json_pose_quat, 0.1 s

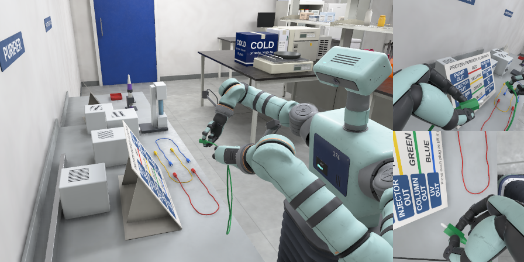R 469 -158 1143, 69 64 -33, -19 -29 -94, 3, tips 15 29 90, 16 50 91, 5 38 54. L 456 88 1217, -30 -78 -55, -93 36 1, 4, tips 13 -27 104, 14 -49 106, 5 -38 54. Base. Camera 664 759 1582, -17 -91 -39, -98 18 1
{"right": {"position": [0.469, -0.158, 1.143], "rotation": [0.518, -0.761, 0.297, -0.253], "gripper": 0.003, "thumb": [0.015, 0.029, 0.090], "index": [0.016, 0.050, 0.091], "middle": [0.005, 0.038, 0.054]}, "left": {"position": [0.456, 0.088, 1.217], "rotation": [0.394, 0.499, -0.724, 0.268], "gripper": 0.004, "thumb": [0.013, -0.027, 0.104], "index": [0.014, -0.049, 0.106], "middle": [0.005, -0.038, 0.054]}, "base": [0.000, 0.000, 0.000]}

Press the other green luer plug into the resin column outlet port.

{"right": {"position": [0.470, -0.167, 1.167], "rotation": [0.527, -0.758, 0.267, -0.276], "gripper": 0.000, "thumb": [0.015, 0.032, 0.089], "index": [0.016, 0.047, 0.090], "middle": [0.005, 0.038, 0.053]}, "left": {"position": [0.459, 0.086, 1.224], "rotation": [0.389, 0.497, -0.726, 0.273], "gripper": 0.000, "thumb": [0.014, -0.033, 0.103], "index": [0.014, -0.043, 0.103], "middle": [0.005, -0.037, 0.055]}}
